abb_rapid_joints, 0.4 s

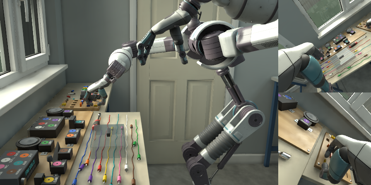R joints 111 30 -98 114 37 -86 90, 703 10 23, 5 -9 -99, 100 -3 5, 10, tips 24 37 133, 26 80 136, 8 55 93. L joints 102 131 -53 128 112 -63 3, 362 582 369, 0 0 -100, -100 0 0, 119, tips 22 14 152, 30 -130 154, 6 -130 154. Torso joints 388. Base. Camera 445 1503 487, 0 -97 -25, -100 0 0
T_ROB_R: MoveAbsJ [111.1,29.9,-98.1,113.8,36.9,-86.0,90.0], vmax, fine, tool0;
T_ROB_R: g_MoveTo 10.0;
T_ROB_R: Set_thumb [24.2,36.8,133.0];
T_ROB_R: Set_index [26.4,79.8,135.5];
T_ROB_R: Set_middle [8.1,54.7,93.0];
T_ROB_L: MoveAbsJ [101.8,130.9,-53.1,127.6,112.1,-62.6,2.8], vmax, fine, tool0;
T_ROB_L: g_MoveTo 119.0;
T_ROB_L: Set_thumb [21.5,13.6,151.9];
T_ROB_L: Set_index [29.9,-129.7,153.6];
T_ROB_L: Set_middle [5.8,-130.2,154.5];
Set_torso [388.5];
Set_base [0.0,0.0,0.0];

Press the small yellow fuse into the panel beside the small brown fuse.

T_ROB_R: MoveAbsJ [111.1,30.0,-98.1,113.9,36.9,-86.0,90.0], vmax, fine, tool0;
T_ROB_R: g_MoveTo 3.7;
T_ROB_R: Set_thumb [24.2,40.3,133.0];
T_ROB_R: Set_index [26.4,75.3,135.5];
T_ROB_R: Set_middle [8.1,54.4,92.7];
Set_base [0.0,-0.1,0.0];
